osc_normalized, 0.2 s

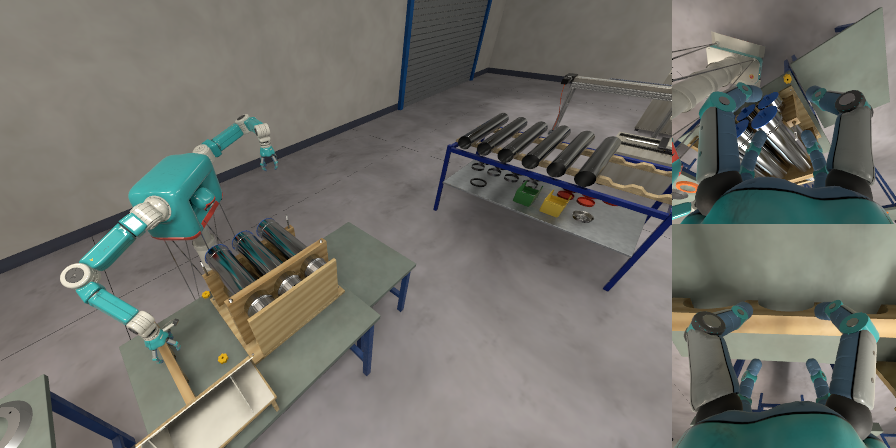R 87 -643 313, 0 2 -100, 6 -100 -2, 87, tips 0 -50 123, 50 0 123, 0 50 123, -50 0 123. L 415 268 692, 0 1 -100, 51 86 1, 66, tips 0 40 123, 39 0 123, 0 -40 123, -40 0 123. Base. Camera 891 -1196 1464, -6 77 -64, 100 4 -4

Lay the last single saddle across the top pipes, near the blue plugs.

[-0.043, -0.043, 0.025, -0.017, 0.011, -0.022, -0.38, 0.000, 0.000, 0.000, 0.000, 0.000, 0.000, 0.000, 0.000, 0.000, 0.000, 0.000, 0.000, 0.000, 0.000, 0.000, 0.000, 0.000, 0.000, -0.04, 0.000, 0.000, 0.000, 0.000, 0.000, 0.000, 0.000, 0.000, 0.000, 0.000, 0.000, 0.000, 0.000, 0.000, 0.000]
